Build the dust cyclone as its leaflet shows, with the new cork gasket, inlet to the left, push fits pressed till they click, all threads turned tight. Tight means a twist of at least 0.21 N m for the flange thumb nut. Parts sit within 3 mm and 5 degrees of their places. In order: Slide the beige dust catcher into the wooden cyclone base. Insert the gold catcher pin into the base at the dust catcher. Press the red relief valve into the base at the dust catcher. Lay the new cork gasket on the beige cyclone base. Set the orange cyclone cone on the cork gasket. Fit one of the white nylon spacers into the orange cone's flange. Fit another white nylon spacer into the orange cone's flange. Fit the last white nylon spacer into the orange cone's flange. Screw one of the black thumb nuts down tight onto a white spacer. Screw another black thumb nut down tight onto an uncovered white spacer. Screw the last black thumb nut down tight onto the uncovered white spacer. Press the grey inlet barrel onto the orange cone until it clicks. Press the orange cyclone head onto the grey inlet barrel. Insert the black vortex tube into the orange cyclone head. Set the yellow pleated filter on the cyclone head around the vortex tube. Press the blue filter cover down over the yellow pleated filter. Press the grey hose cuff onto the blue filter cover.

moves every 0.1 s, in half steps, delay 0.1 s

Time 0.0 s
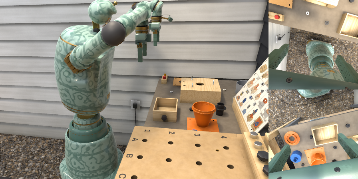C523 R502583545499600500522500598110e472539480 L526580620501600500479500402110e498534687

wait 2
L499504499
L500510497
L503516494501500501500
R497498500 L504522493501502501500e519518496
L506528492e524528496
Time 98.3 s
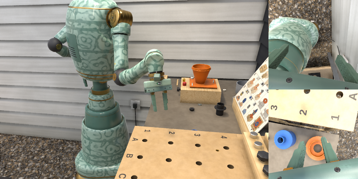C523 R517622478509593464402501480036e472607547 L404671688510599494556499583110e361580641

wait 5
R501500501
hold
hold
hold
B500500502
B502499508
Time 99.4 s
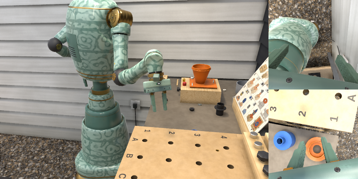C523 R517622478508593464402501480036e472607547 L404671688510599494556499583110e361580640

B504498518
B505496527
B507495535
B510494544
B511493552
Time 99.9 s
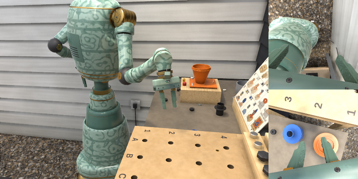C523 R531622485511593465404501473036e481607550 L402671686511599495549499587110e362580635

B513492560
B514492566
R500500500 B515491571
R499500501499500499500 B516491576
B517490578
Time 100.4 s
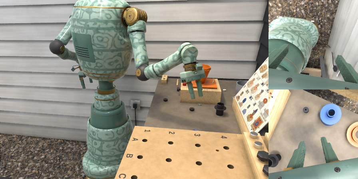C523 R568622512519593468413501452036e505607565 L397671679512599498528499596110e371580620

B518490581
B518490582
B518490584
B518490581
B517490579
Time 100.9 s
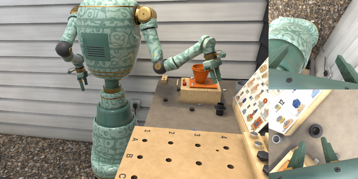C523 R610622566529593476433501426036e535607597 L394671667512599502495499600110e389580602

R500498500 B516490577
B515491572
B515492566
B514492561
B511493554
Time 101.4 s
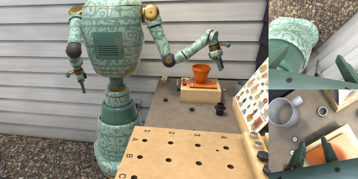C523 R628622612534593484453501412036e546607621 L394671658511599505471499596110e404580594

B509494546
B508495538
B506496529
B504497520
B502499510
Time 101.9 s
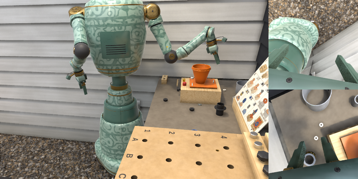C523 R634622647536593489469501405036e552607642 L395671652510599506455499589110e416580590

hold
hold
hold
R500502500500502500500
R500516497500512500500
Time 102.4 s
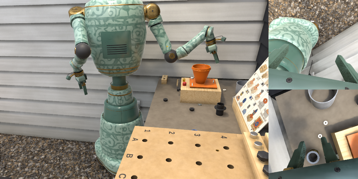C523 R634622648536593490470501405036e552607642 L395671651510599506454499589110e416580590

R499532496499524501500
R499552493500540503500
R499568490500552503500
R499584487500564503500
R496592487500572503500
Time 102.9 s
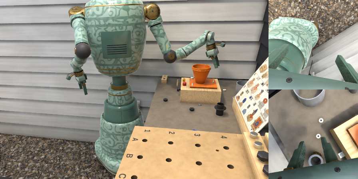C523 R634633647531593480445501416036e551609645 L395671651510599506454499589110e416580590

R496588490501568501500
R496578490501560501500
R497566491501552501500
R499554493501540501500
R500542492500522500500
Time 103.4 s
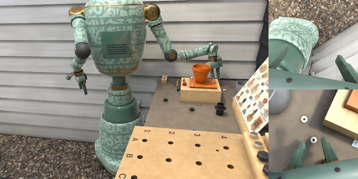C523 R633655644513594468408500461036e554609653 L395671651510599506454499589110e416580590

R502532490500508500500
R502520493
R502510496
R501504499
hold
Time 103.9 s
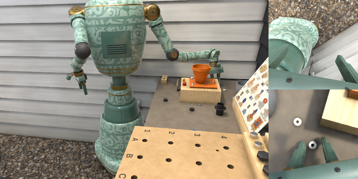C523 R634663642510594467404499470036e556608653 L395671651510599506454499589110e416580590

hold
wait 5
R500500503
R501502507
R503504509
R503506509
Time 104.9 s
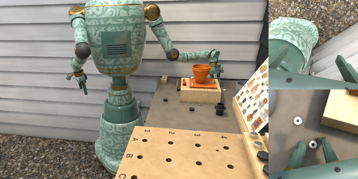C523 R634663642510594467405500470036e556607653 L395671651510599506454499589110e416580590

R501508507500500497500
R501508504
R500510500500500500500
R500510500
R500510500
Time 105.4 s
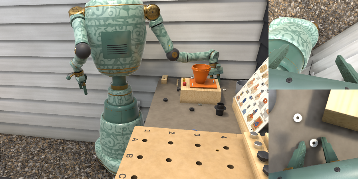C523 R634666644510594467405500470036e557607653 L395671651510599506454499589110e416580590

R500510500
R500510500
R500508500
R500500500
hold
